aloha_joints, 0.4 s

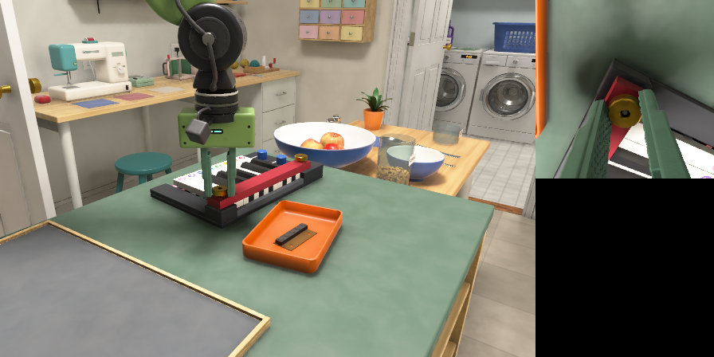R joints -2 33 109 0 38 86, 794 31 888, 0 0 -100, -99 -12 0, 25. Torso joints 531. Camera 910 -559 1158, -6 93 -37, 100 7 1
[-0.043, 0.577, 1.901, -0.004, 0.665, 1.499, 0.24, 0.531]

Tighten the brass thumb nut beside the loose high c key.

[-0.042, 0.578, 1.900, -0.002, 0.666, 2.161, 0.14, 0.531]
